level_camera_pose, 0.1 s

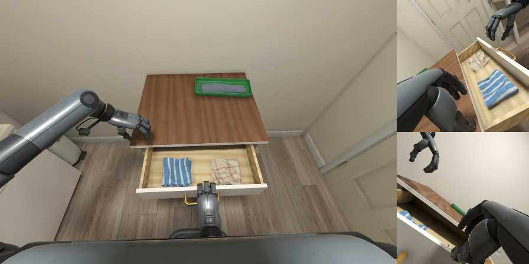R 17 612 163, -1 77 63, -1 -63 77, 36, tips 17 21 124, 26 73 125, 6 73 125, -15 73 121. L -247 538 368, 5 100 1, -99 5 -12, 50, tips 17 -14 123, 27 -80 125, 6 -80 124, -16 -80 121. Base. Head -2 54. Camera 1440, 0 81 59, 100 0 0
R504653291499577563499437577036t500500500i500500500m500500500r500500500 L438634342505600501401505488050t500500500i500500500m500500500r500500500 B500500500 E500500

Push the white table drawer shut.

R504661284499570572499428570036 Lt500499500i500501500m500501500r500501500 E499500
